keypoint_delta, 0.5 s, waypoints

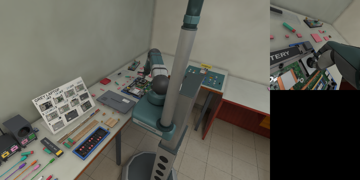R 141 894 1446, -9 100 2, 9 -1 100, 0, tips 14 37 123, 16 57 125, 6 42 72. Base. Camera 1737, 3 58 81, 100 -5 0

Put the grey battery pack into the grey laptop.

R504450432500500495501500508t501494501i499505501m500500501 B500500500
